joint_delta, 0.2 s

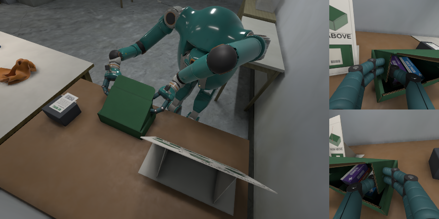R joints 28 41 -1 107 -110 46 -109, 580 -211 111, 70 62 -35, 62 -78 -13, 0, tips 0 -10 145, 12 4 145, -12 5 146. L joints 123 23 -124 122 -158 92 65, 507 10 115, 93 -7 -37, -2 -99 14, 0, tips 0 8 145, 12 -6 144, -12 -7 146. Torso joints 438. Base. Camera 851 311 702, -52 -34 -78, -64 76 9

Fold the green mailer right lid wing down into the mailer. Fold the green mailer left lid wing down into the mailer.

R496501495488519496462500t500533477i500477488m500476487 L498488495491499499488501t500470480i500524487m500522488 B500500500
